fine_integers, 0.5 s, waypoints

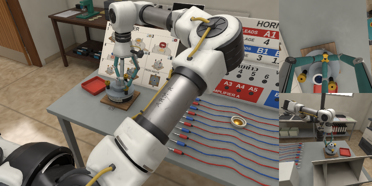R 590 -70 931, 0 0 -100, -65 76 0, 12, tips 0 -13 200, 10 7 199, -11 4 199. Base. Camera 0 -333 1385, 75 25 -61, 32 -95 0
59006,-7002,93098,10878,-29447,-55,1167,0,-1294,19967,1029,695,19888,-1066,390,19880,0,0,0

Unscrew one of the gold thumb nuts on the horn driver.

58996,-7107,92702,26044,-17533,31,1553,0,-1305,20004,1333,588,20087,-1120,946,20079,0,-6,0
